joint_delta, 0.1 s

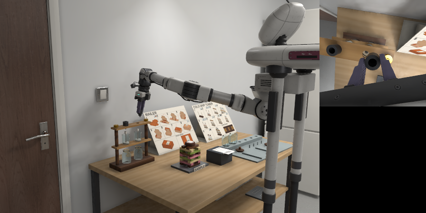R joints -45 104 88 54 85 89 150, 907 217 1099, 19 7 -98, 36 -93 0, 31. Torso joints 682. Base. Camera -399 1370 1419, 69 -70 -17, -71 -70 -1

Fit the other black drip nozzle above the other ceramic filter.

R498497502497503496506470 B500500500
